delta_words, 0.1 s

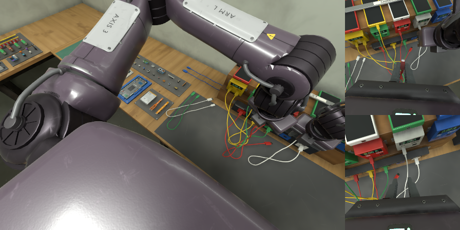R 455 499 209, 27 94 22, 64 0 -77, 26. L 298 406 228, 45 86 23, 47 0 -88, 11. Base. Camera 1472, 0 85 52, 100 0 0

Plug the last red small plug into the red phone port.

R left 20 down 44 away 17 tipaway 0 L left 25 down 52 away 18 ccw 6 close 11 B500500500
